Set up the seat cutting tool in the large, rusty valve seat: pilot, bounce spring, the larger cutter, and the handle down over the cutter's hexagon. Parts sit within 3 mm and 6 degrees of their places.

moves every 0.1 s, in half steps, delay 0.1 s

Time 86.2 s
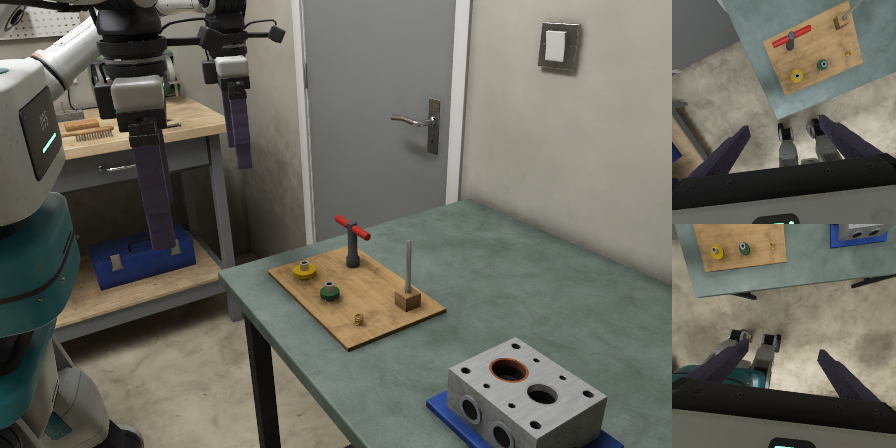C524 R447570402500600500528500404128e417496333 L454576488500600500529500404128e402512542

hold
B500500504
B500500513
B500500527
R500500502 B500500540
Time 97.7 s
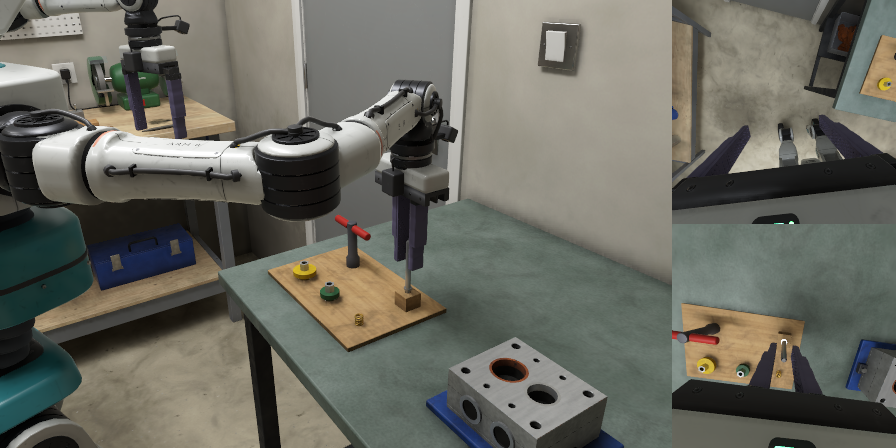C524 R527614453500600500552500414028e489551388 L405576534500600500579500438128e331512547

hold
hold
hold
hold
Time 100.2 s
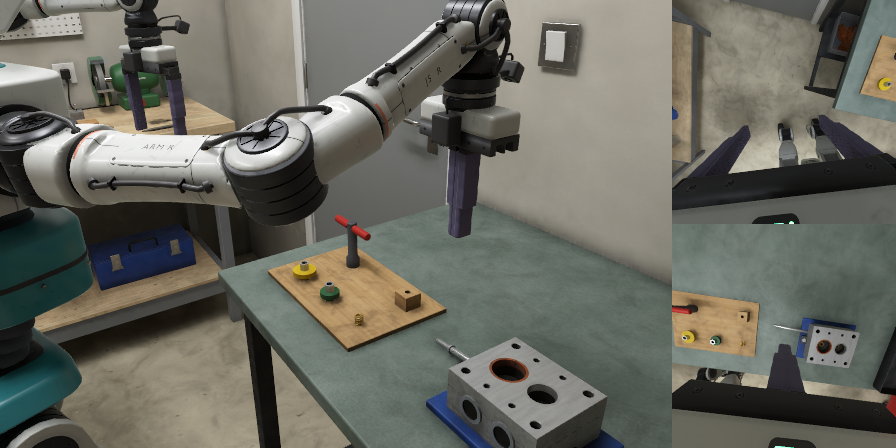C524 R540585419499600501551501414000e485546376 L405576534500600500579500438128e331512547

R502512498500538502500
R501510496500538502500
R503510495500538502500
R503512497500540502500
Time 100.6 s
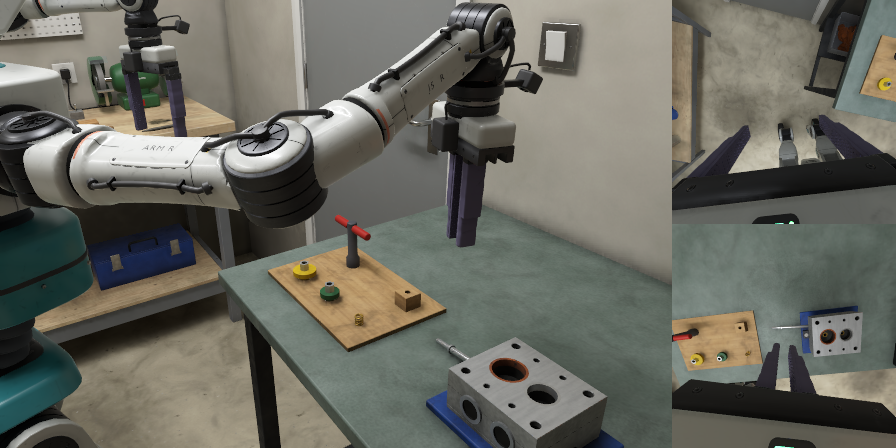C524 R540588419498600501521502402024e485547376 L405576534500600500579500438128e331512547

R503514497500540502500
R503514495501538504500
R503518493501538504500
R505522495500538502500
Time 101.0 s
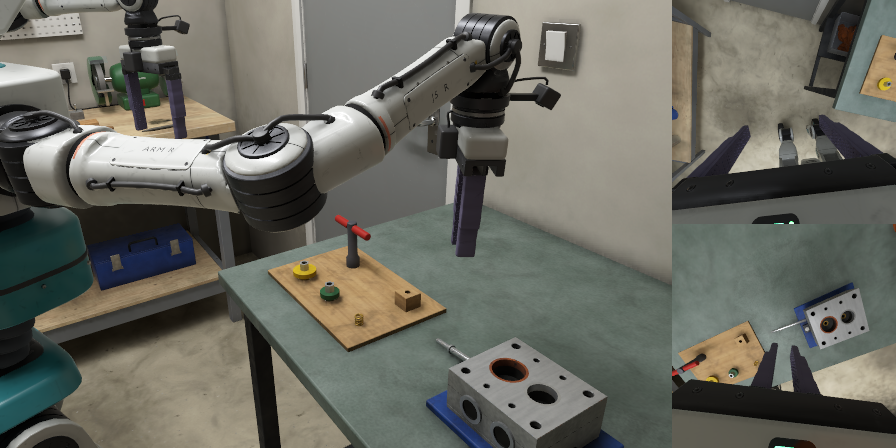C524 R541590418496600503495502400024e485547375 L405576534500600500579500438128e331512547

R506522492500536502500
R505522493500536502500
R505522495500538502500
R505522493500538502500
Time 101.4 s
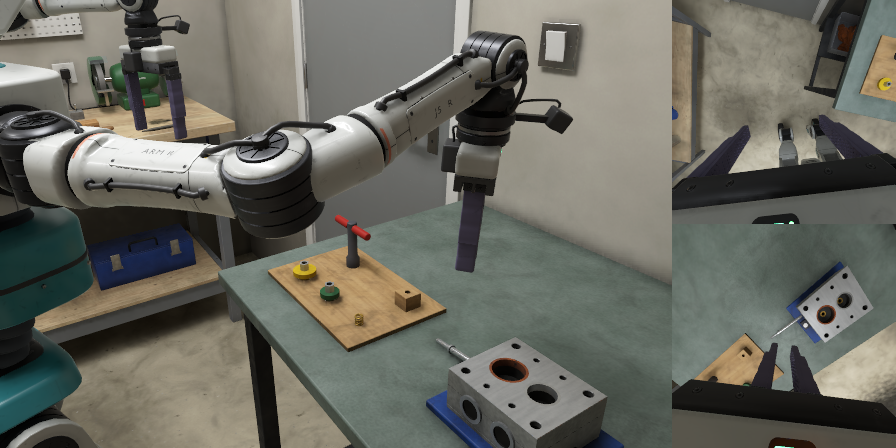C524 R542596416495600504463502407024e485549374 L405576534500600500579500438128e331512547

R506522492500538502500
R506524492500538502500
R507524494500538502500
R505524493500538502500
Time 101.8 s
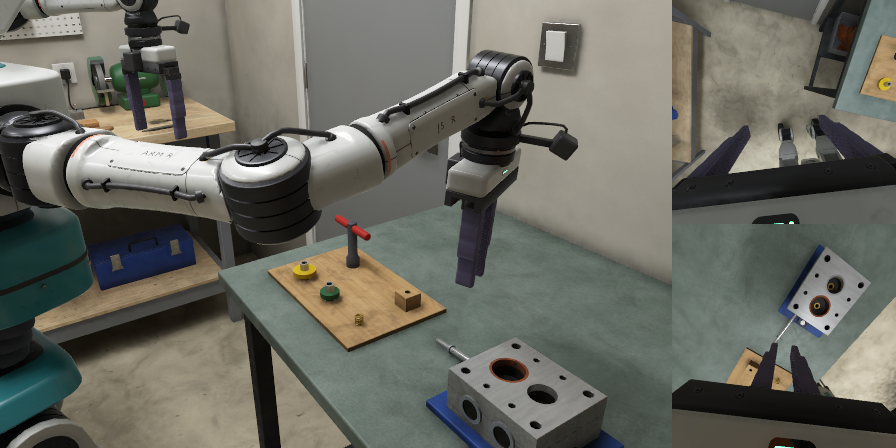C524 R544601415495600505438501422024e484550373 L405576534500600500579500438128e331512547

R505524493500538502500
R505526493501538504500
R507526494500538502500
R506530492500536502500
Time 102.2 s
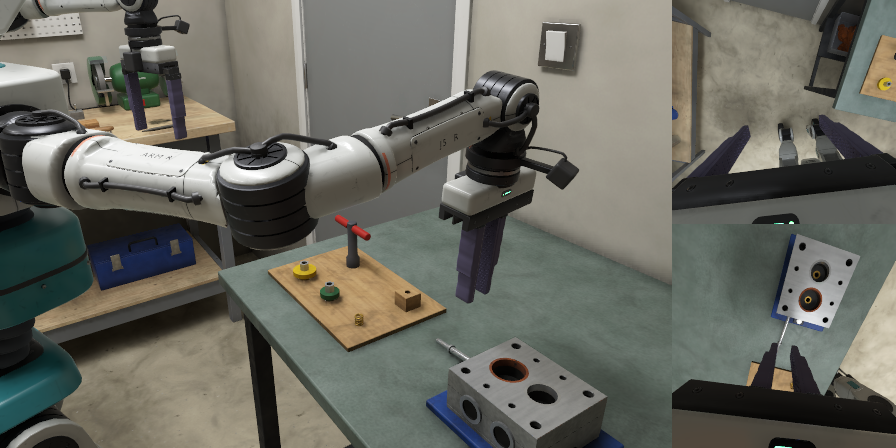C524 R545606413495600507420500440024e484550372 L405576534500600500579500438128e331512547

R506550492500522502500
R506574492
R503576495
R502564498
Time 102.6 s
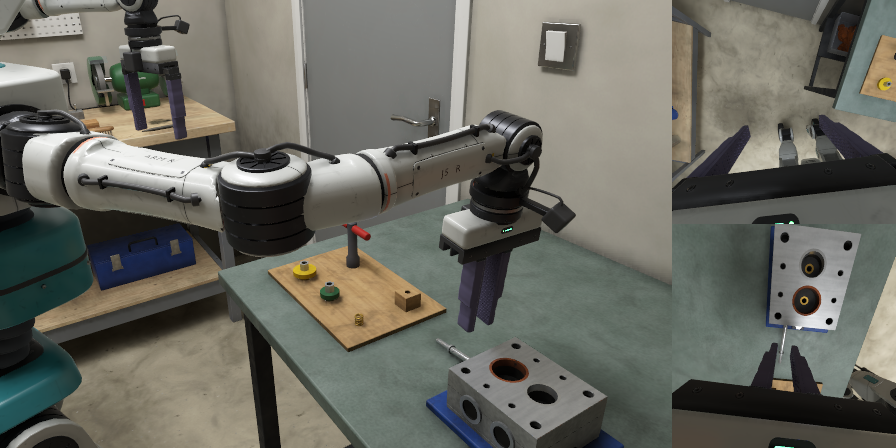C524 R546619412495600508413499451024e483552371 L405576534500600500579500438128e331512547

R500546500
R500532500
R500516500
hold
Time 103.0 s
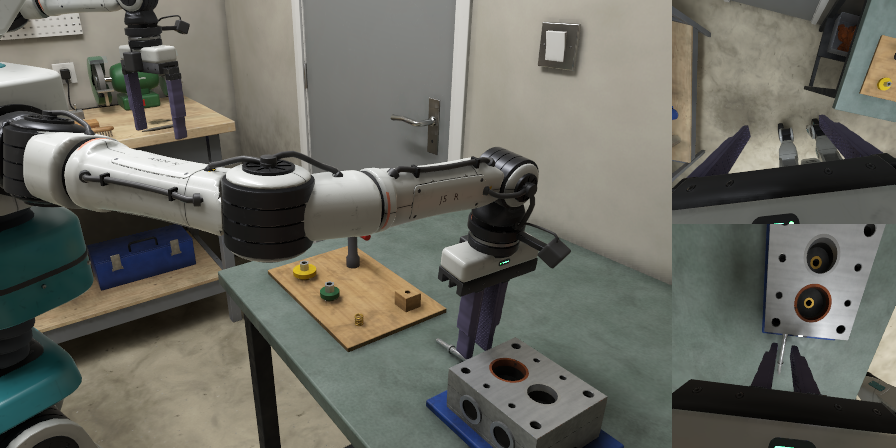C524 R546628412495600508413499451024e483554371 L405576534500600500579500438128e331512547

hold
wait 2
R502512502
R503526503e506500507
R502532502e504498507
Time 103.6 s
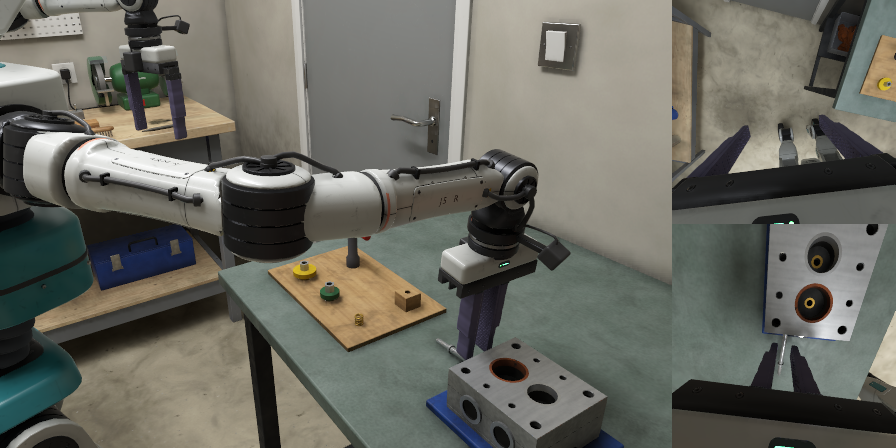C524 R546630412495600508413499451024e484554372 L405576534500600500579500438128e331512547

R502526502
R500520500
R500514500
hold
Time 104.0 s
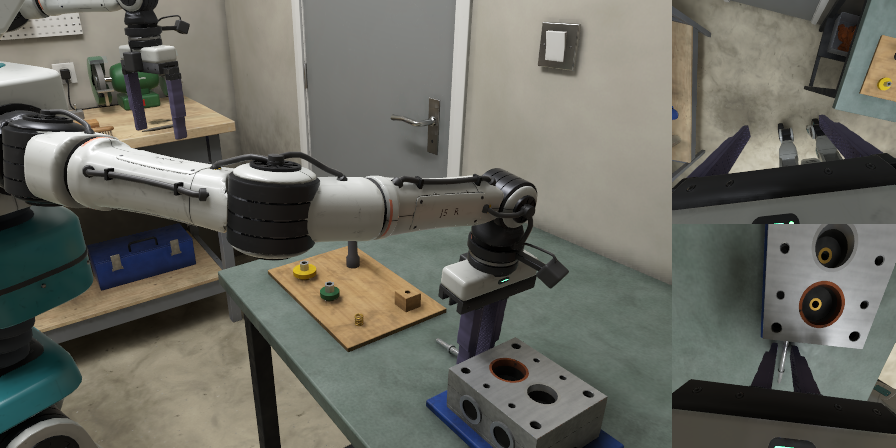C524 R546635412495600508413499451024e484554373 L405576534500600500579500438128e331512547

hold
R500500500500500500476
hold
hold
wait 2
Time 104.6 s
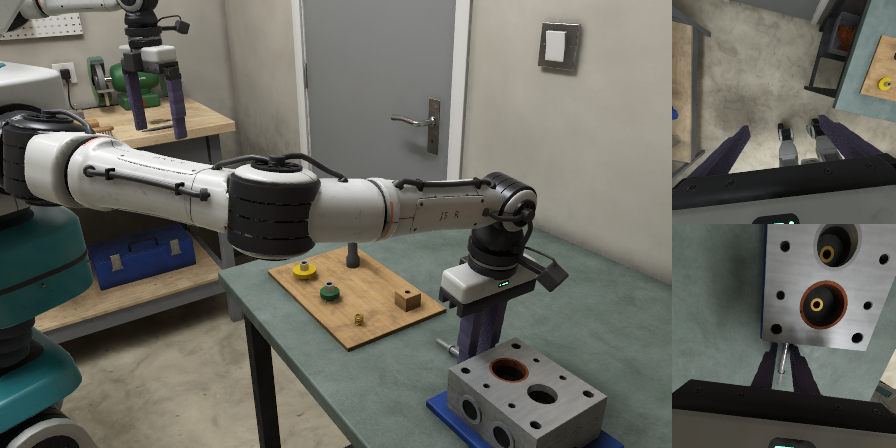C524 R546636412495600508413499451009e484555373 L405576534500600500579500438128e331512547

hold
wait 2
R500480500
R500456500
R500428500
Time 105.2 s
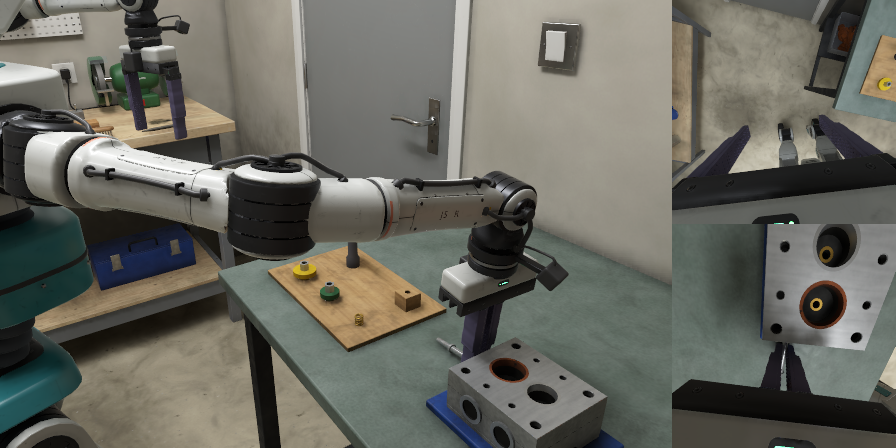C524 R546634412495600508413499451008e484554373 L405577534500600500579500438128e331512547

R500410500
R498400500
R498400500
R500412500
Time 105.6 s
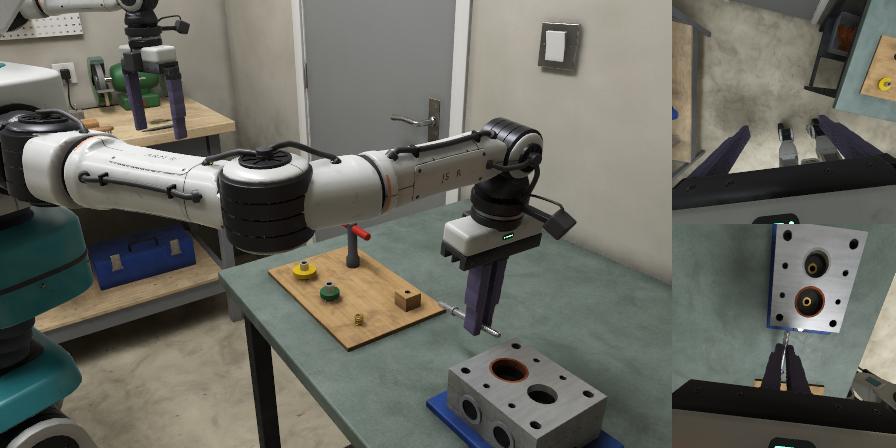C524 R546616412495600508413500451008e483551371 L405576534500600500579500438128e331512547

R499428496
R498448484
R497466470497498497500
R499484469491494488500
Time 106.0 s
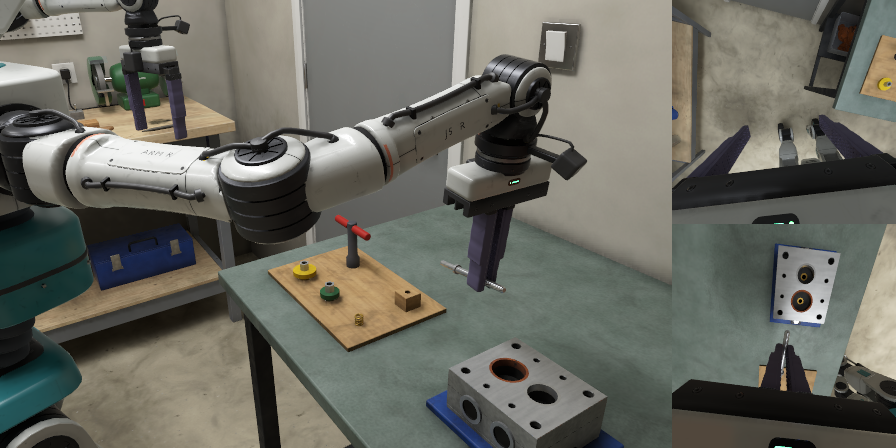C524 R546599410495600508413500451008e483549371 L405577534500600500579500438128e331512547

R503494475485488479500
R505500478482484475500
R507500478482484473500
R507498478482484473500
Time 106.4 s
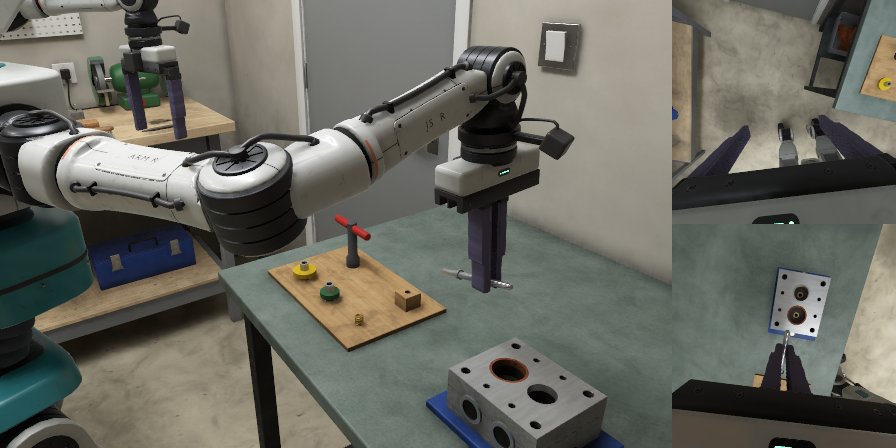C524 R547597404511599496418507443008e479549364 L405576534500600500579500438128e331512547

R506498480482484475500
R506498482482484475500
R506496480482484473500
R506496480482484473500e476504468
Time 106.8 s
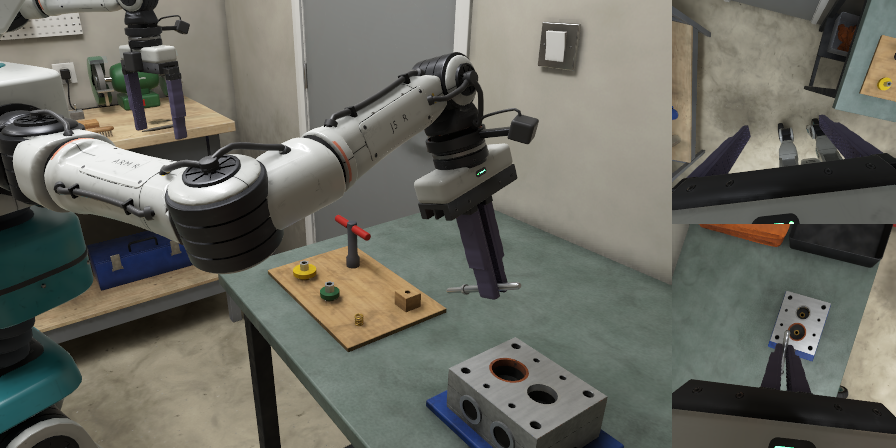C524 R548597400529595487427513433008e475549358 L405576534500600500579500438128e331512547

R506494480482484473500e477506470
R506494482482484473500e475504471
R504494483482484473500e475502471
R505496485482484475500
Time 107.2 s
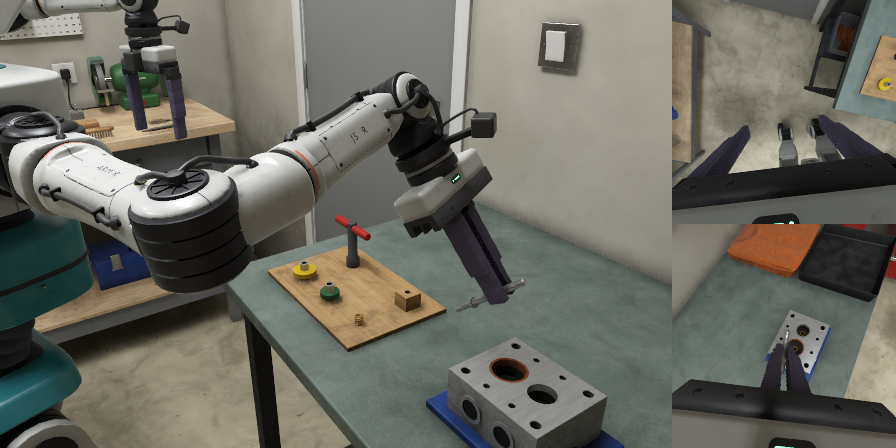C524 R550596396550584479439517423008e469550352 L405576534500600500579500438128e331512547

R506496488482484475500
R506496490480484474500
R506496490480484474500
R504496491482484473500
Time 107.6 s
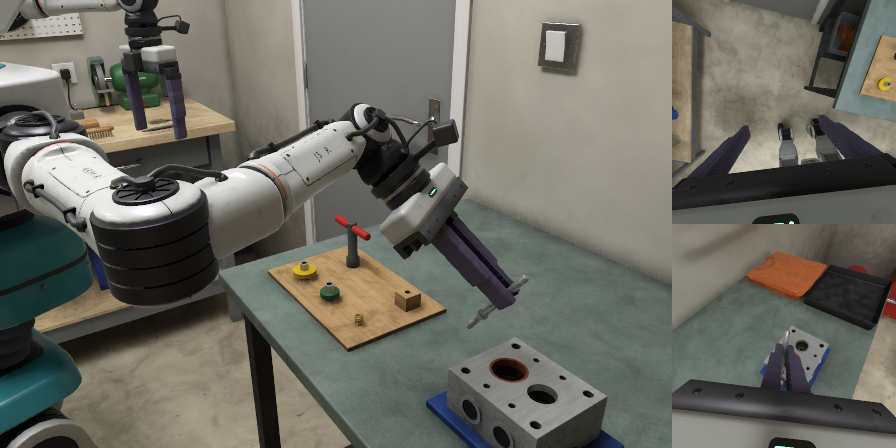C524 R551595393568569475452516413008e464550347 L405576534500600500579500438128e331512547

R504496491482484473500
R504496491482484473500
R504496491482484473500
R503494493482484473500
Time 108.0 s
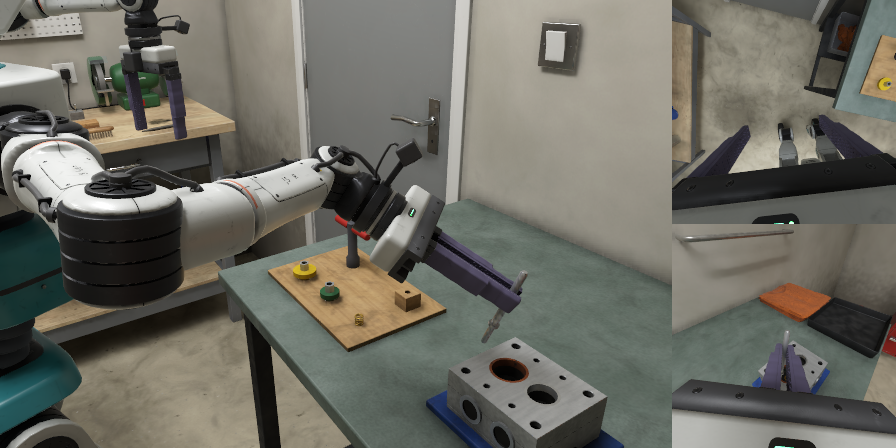C524 R552594391585547477468511406008e458547342 L405576534500600500579500438128e331512547

R503494493482484473500
R503494493482482473500
R503496493482484475500
R501508496488490484500
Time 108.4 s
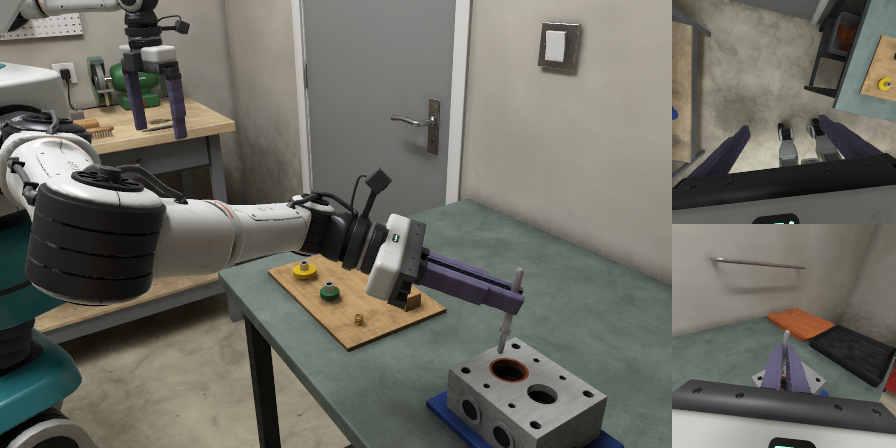C524 R553593390594528482480503402008e455545341 L405576534500600500579500438128e331512547

R500520498
R500516500
hold
hold
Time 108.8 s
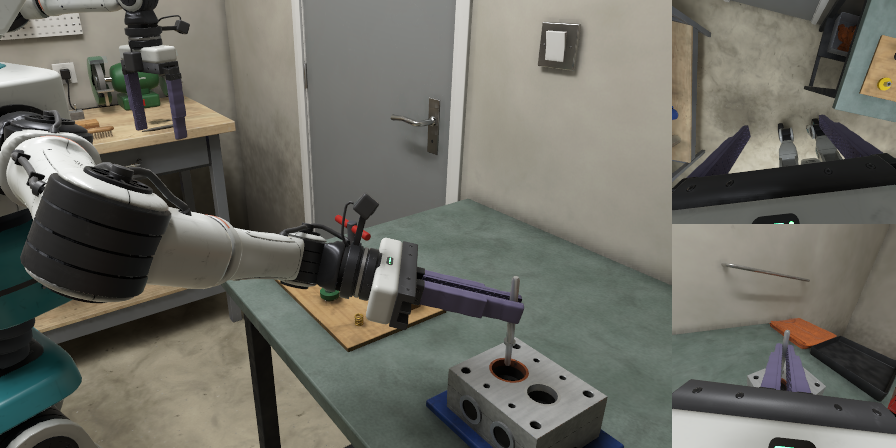C524 R553596389597521485485500401008e456545341 L405576534500600500579500438128e331512547

hold
hold
R502502500
R504506499
R504510499500500502500
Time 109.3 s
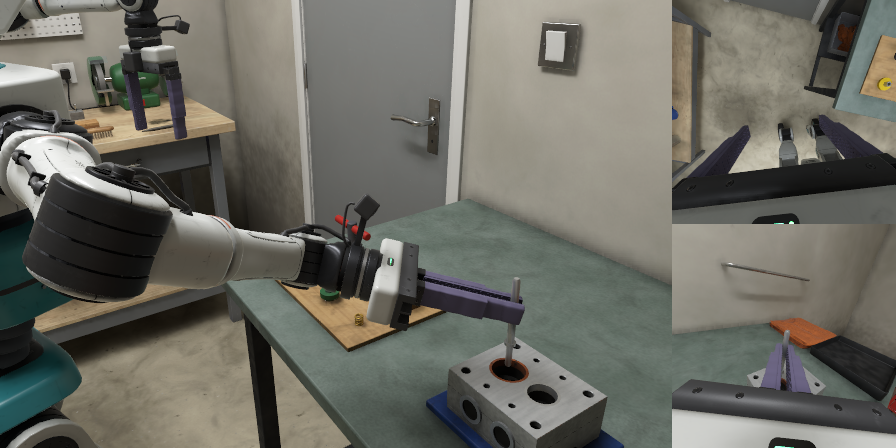C524 R553596389597521485485500401008e456545341 L405576534500600500579500438128e331512547

R502512500
R500512500
R500510500
R500510500e502510502
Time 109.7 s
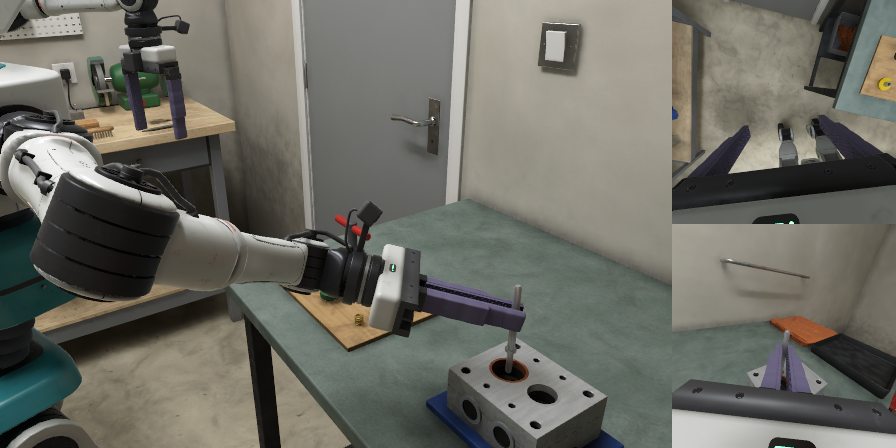C524 R553599389596522485485500401008e457546342 L405576534500600500579500438128e331512547

R500510500
R500510500
R500512500
R500512500
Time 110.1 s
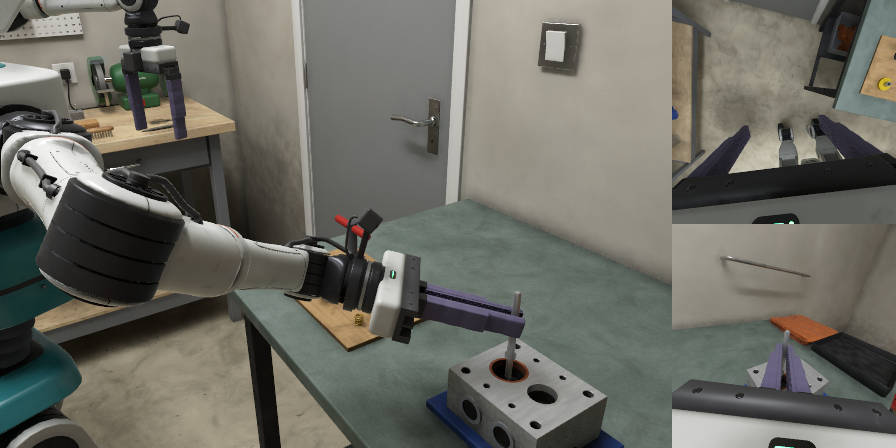C524 R553601389596522485485500401008e458547342 L405576534500600500579500438128e331512547

R500512500
R500512500
R500510500
R500510500
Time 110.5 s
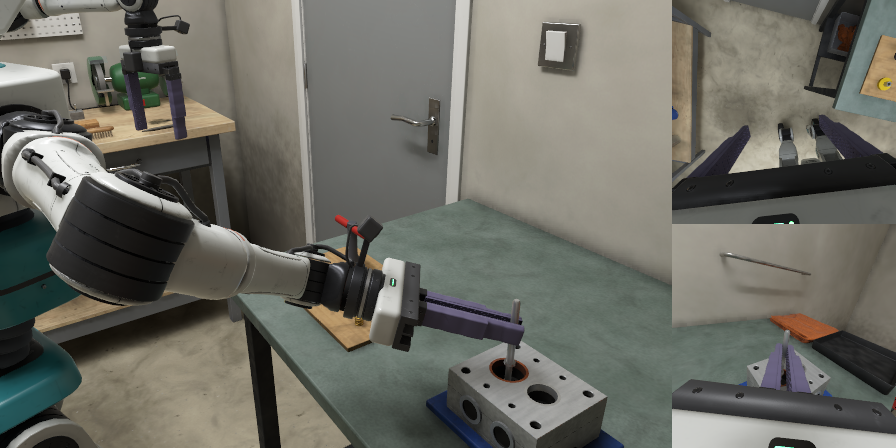C524 R553604389596522485485500401008e460547344 L405576534500600500579500438128e331512547

R500510500
R500510500
hold
hold
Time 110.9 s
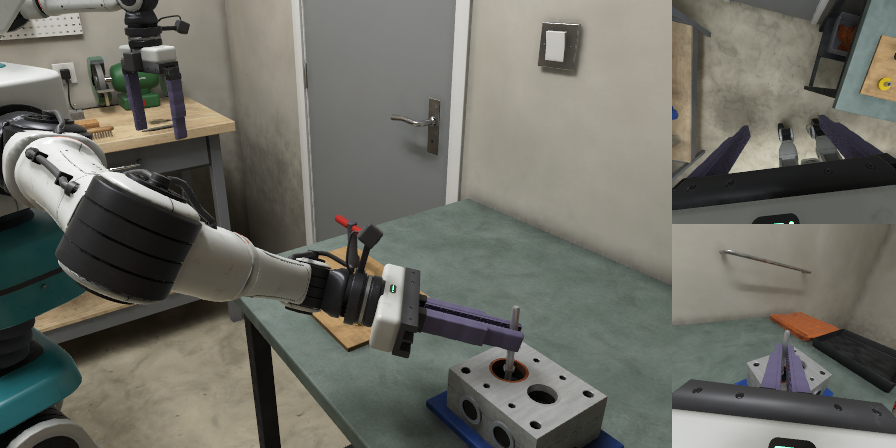C524 R553606389596522485485500401008e461547344 L405576534500600500579500438128e331512547

hold
R500516500
R500530500
R500530500
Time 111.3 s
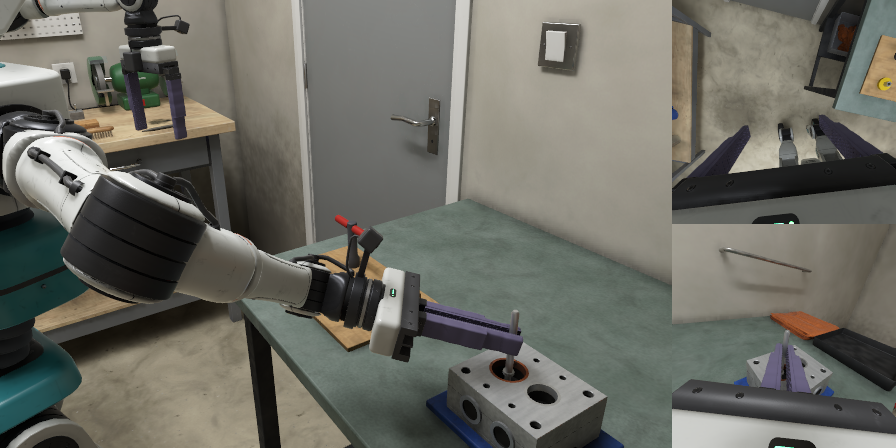C524 R553608389596522485485500401008e461548345 L405576534500600500579500438128e331512547

R500522500500500500513
R498512500
hold
hold
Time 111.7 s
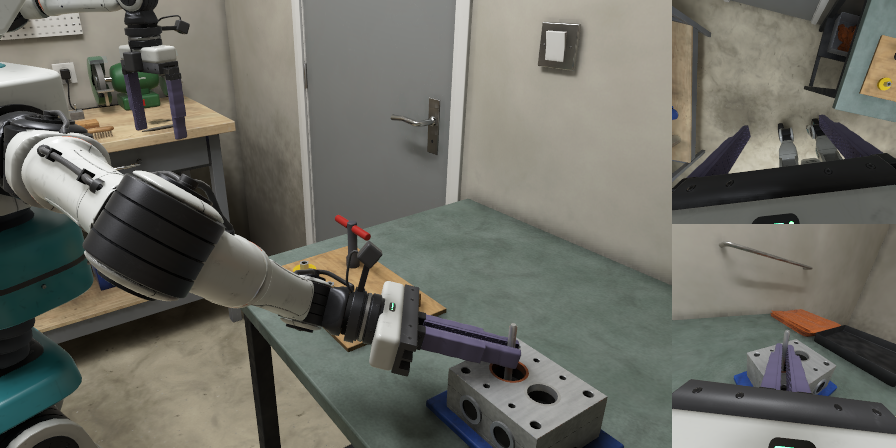C524 R553612389597521485485500401021e464549347 L405576534500600500579500438128e331512547

R500500500
hold
hold
hold
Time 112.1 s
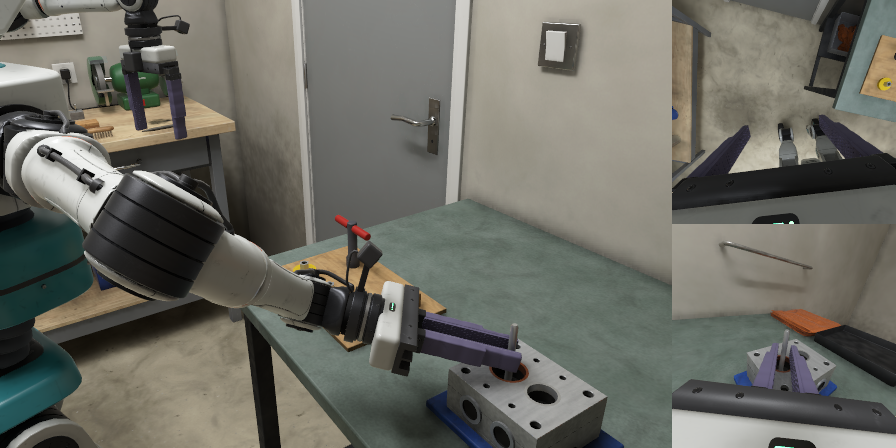C524 R553612389597522485485500401021e464549347 L405576534500600500579500438128e331512547

hold
hold
hold
R480496502
